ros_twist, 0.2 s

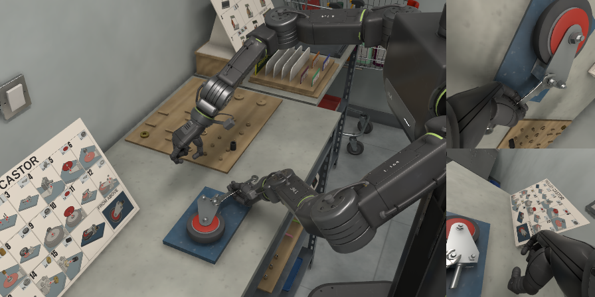R 626 -82 141, 0 0 -100, 90 43 0, 15, tips 14 20 91, 14 59 91, 5 36 62, -9 34 56, -18 33 50. L 507 -68 66, 66 -75 0, 0 0 100, 0, tips 14 -45 100, 20 -48 104, 5 -40 102, -8 -34 53, -18 -32 48. Base. Camera 580 904 938, -4 -79 -61, -100 5 0

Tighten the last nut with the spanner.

right_twist: {linear: {x: 0.000, y: 0.000, z: 0.000}, angular: {x: 0.00, y: 0.00, z: 0.00}}
right_gripper: {position: 0.015}
right_thumb: {thumb_x: 0.000, thumb_y: 0.000, thumb_z: 0.000}
right_index: {index_x: 0.000, index_y: 0.000, index_z: 0.000}
right_middle: {middle_x: 0.000, middle_y: 0.000, middle_z: 0.000}
right_ring: {ring_x: 0.000, ring_y: 0.000, ring_z: 0.000}
right_little: {little_x: 0.000, little_y: 0.000, little_z: 0.000}
left_twist: {linear: {x: -0.015, y: 0.018, z: -0.005}, angular: {x: 0.00, y: 0.01, z: -0.35}}
left_gripper: {position: 0.000}
left_thumb: {thumb_x: 0.000, thumb_y: 0.000, thumb_z: 0.000}
left_index: {index_x: 0.000, index_y: 0.000, index_z: 0.000}
left_middle: {middle_x: 0.000, middle_y: 0.000, middle_z: 0.000}
left_ring: {ring_x: 0.000, ring_y: 0.000, ring_z: -0.007}
left_little: {little_x: 0.001, little_y: 0.002, little_z: -0.006}
cmd_vel: {linear: {x: 0.000, y: 0.000}, angular: {z: 0.00}}
